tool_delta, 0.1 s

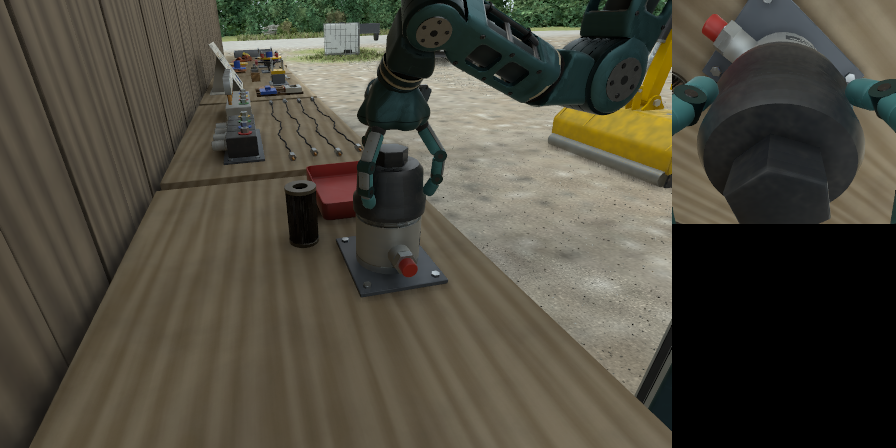R 76 226 551, -1 100 0, 40 0 -92, 100, tips 0 -61 153, 50 29 153, -50 29 153. Base. Camera 364, -1 47 88, 100 3 0

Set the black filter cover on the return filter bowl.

R500500501500500498503t500498500i501501500m499501500 B500500500
